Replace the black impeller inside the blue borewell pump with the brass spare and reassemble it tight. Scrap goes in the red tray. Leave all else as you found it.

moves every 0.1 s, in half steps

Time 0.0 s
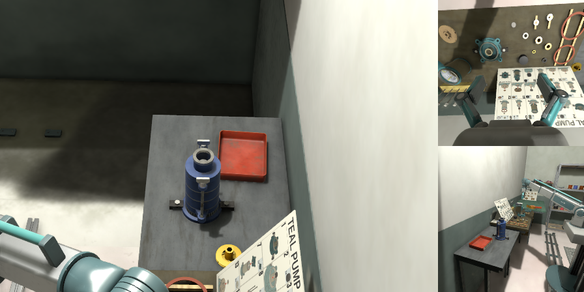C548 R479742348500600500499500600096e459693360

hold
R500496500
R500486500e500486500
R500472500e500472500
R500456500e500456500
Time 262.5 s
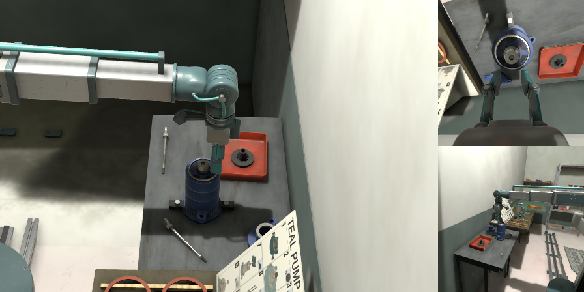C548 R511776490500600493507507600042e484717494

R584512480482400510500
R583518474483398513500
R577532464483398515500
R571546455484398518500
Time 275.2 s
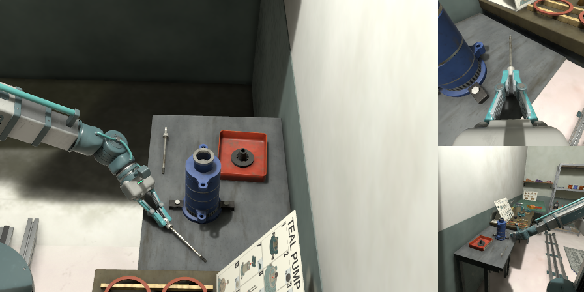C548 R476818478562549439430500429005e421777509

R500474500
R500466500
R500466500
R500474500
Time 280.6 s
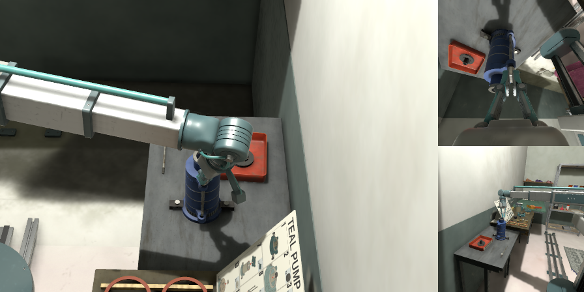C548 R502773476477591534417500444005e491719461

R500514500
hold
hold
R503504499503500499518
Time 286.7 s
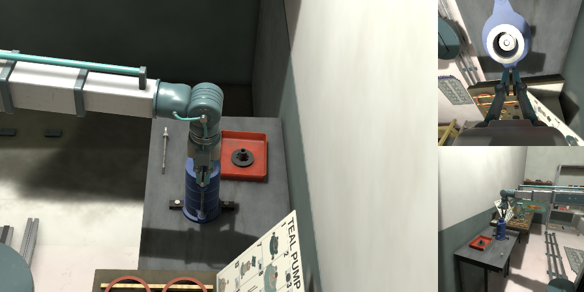C548 R501774477500600499599500483005e476716480

R500500500500630500500
R500500500500628500500
R500500500500628500500
R500500500501626498500
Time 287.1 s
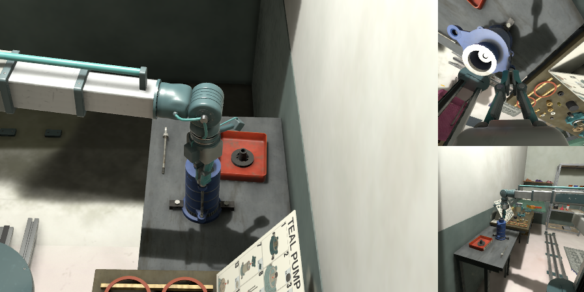C548 R501774477499600500558500418005e476716479

R500500500501614498500
R500500500500594500500
R500500500500560500500
hold
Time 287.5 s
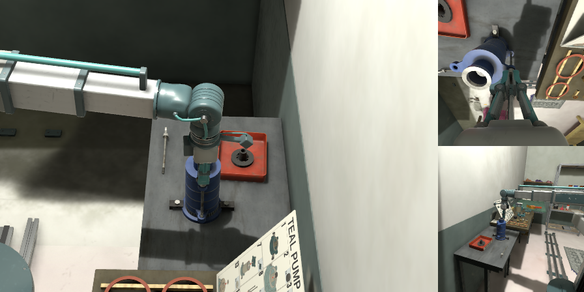C548 R501774477499600500511500401005e476716479

hold
hold
hold
R500500500501500498520
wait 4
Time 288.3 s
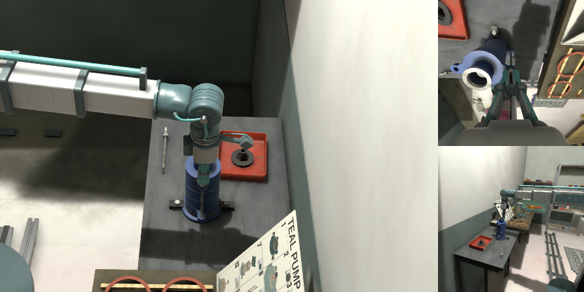C548 R501774477499600500508500400005e476716479

hold
hold
hold
R500494500500496500500
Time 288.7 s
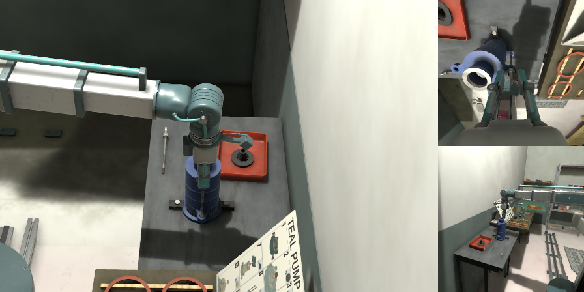C548 R501774477500600500508500400026e476716479

R500486500500490500500
R500478500500478500500
R500474500500466500500
R500478500500442500500
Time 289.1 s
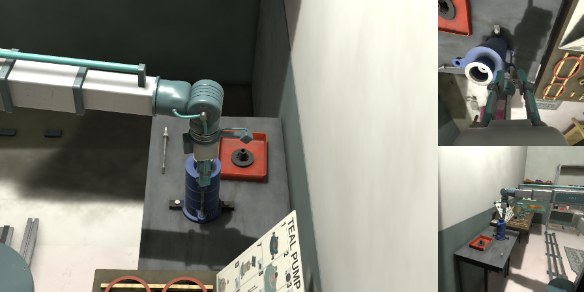C548 R501771477500600500519500402026e476714479

R500488500500412500500
R500496500500388500500
R500500500500376500500
R500500500500372500500
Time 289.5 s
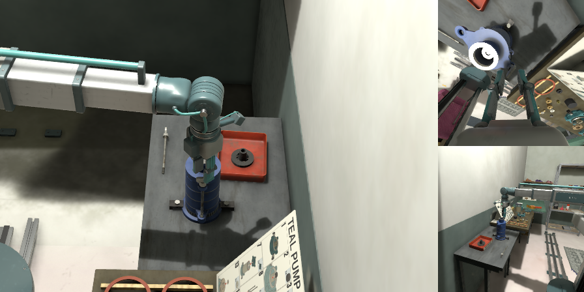C548 R501770477500600500572500430026e476712479

R500500500500370500500
R500500500500370500500
R500500500500370500500
R500500500500372500500
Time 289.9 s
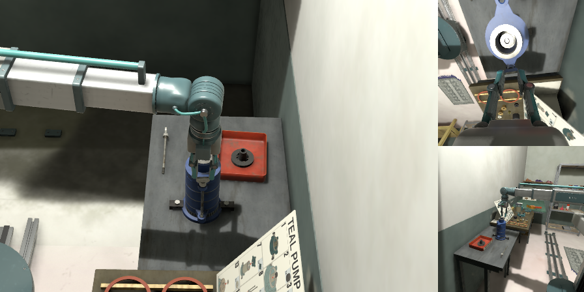C548 R501770477500600500600500493026e476712479

R500500500500372500500
R500500500500372500500
R500500500500370500500
R500500500500370500500
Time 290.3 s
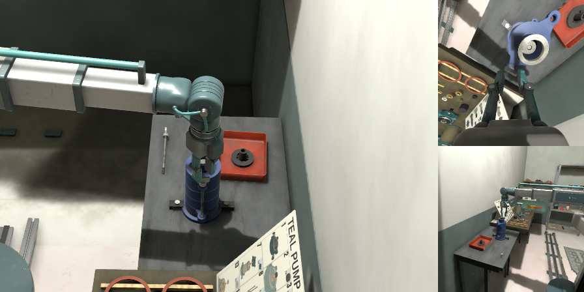C548 R501770477500600500569500572026e476712479

R500500500500370500500
R500500500500372500500
R500500500500372500500
R500500500500370500500
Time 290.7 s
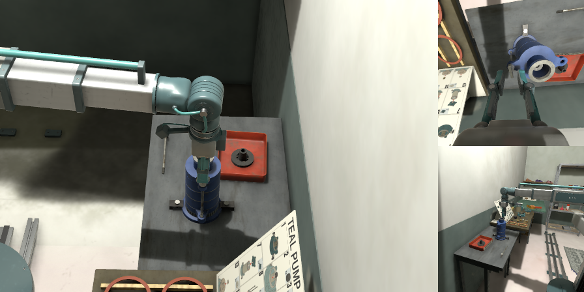C548 R501770477500600500497500600026e476712479

R500500500500370500500
R500500500500370500500
R500500500500372500500
R500500500500372500500
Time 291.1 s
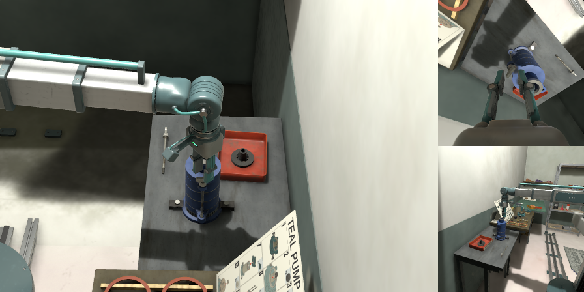C548 R501770477500600500427500568026e476712479

R500500500500372500500
R500500500500370500500
R500500500500370500500
R500500500500370500500
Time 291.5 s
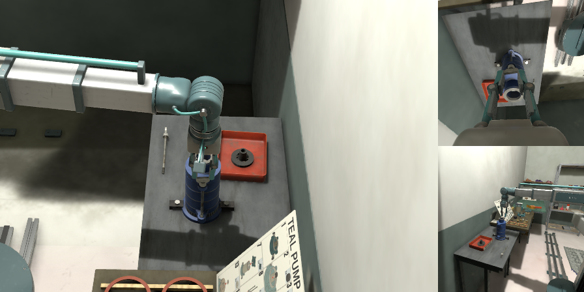C548 R501770477500600500400500496026e476712479

R500500500500372500500
R500500500500372500500
R500500500500372500500
R500504500500386500500
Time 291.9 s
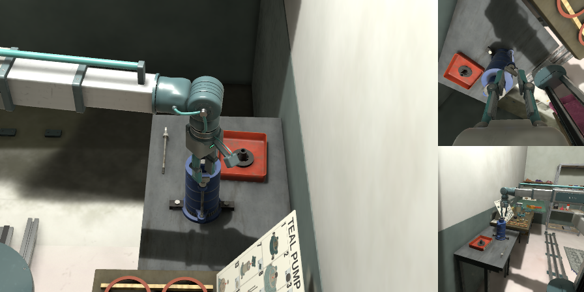C548 R501770477500600500433500426026e476712479

R500514500500412500500
R500522500500440500500
R500526500500460500500
R500522500500476500500
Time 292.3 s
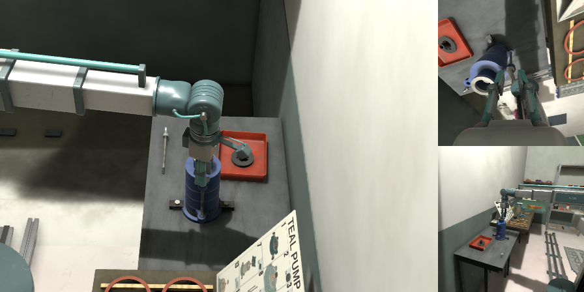C548 R501773477500600500471500404026e476715479

R500512500500488500500
R500504500
hold
R500500500500500500474
hold
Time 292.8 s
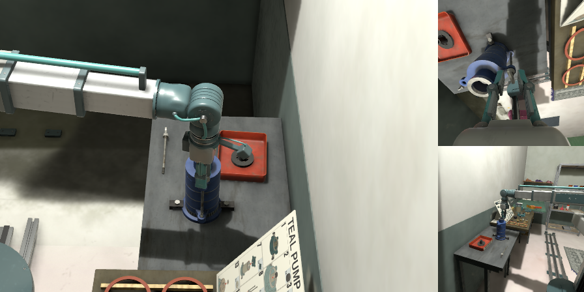C548 R501774477500600500476500403026e476716479

hold
hold
hold
hold
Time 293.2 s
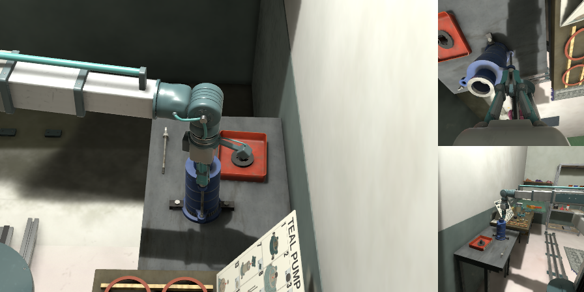C548 R501774477500600500476500403005e476716479

hold
hold
R500500500500514500500
R500500500500542500500
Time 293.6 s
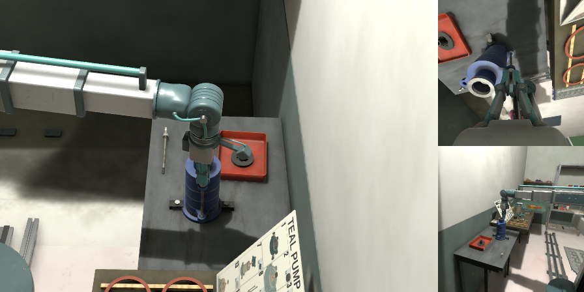C548 R501774477500600500472500404005e476716479

R500500500500574500500
R500500500500602500500
R500500500500618500500
R500500500500624500500
